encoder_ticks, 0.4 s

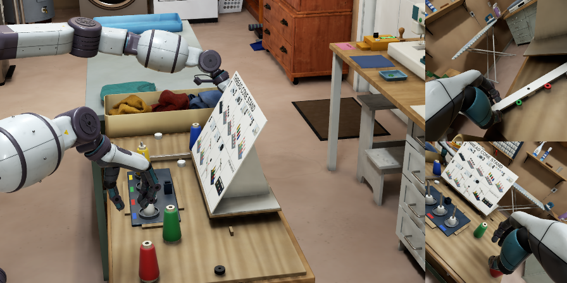R joints 103 85 -81 135 60 -59 45, 567 -329 185, 0 0 -100, 98 21 0, 35, tips 21 30 153, 34 85 155, 9 86 155. L joints 107 41 -97 48 116 -42 -40, 970 408 46, 3 2 -100, -83 56 -1, 16, tips 21 -40 153, 34 -76 154, 9 -76 154. Torso joints 444. Base. Camera 564 -1747 971, 13 90 -41, 99 -15 -2
3218,3020,1122,3581,2736,1382,2557,35,21,30,153,34,85,155,9,86,155,3269,2514,940,2590,3368,1570,1593,16,21,-40,153,34,-76,154,9,-76,154,444,0,0,2048

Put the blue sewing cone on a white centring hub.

3218,3020,1122,3580,2737,1383,2556,35,21,30,153,34,85,155,9,86,155,3257,2489,968,2539,3391,1537,1521,1,23,-69,142,32,-62,149,8,-61,147,444,0,0,2048
